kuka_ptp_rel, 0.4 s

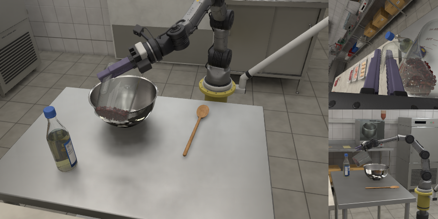R joints 15 8 30 67 -78 42 -27, 555 -307 308, 50 -80 -33, -55 0 -84, 10. Camera 1190 17 704, -78 -19 -60, -21 98 -3

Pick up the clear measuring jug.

PTP_REL {A1 6.03, A2 -9.73, A3 12.66, A4 1.36, A5 -18.61, A6 -0.71, A7 29.27}
GRIP(0.0)
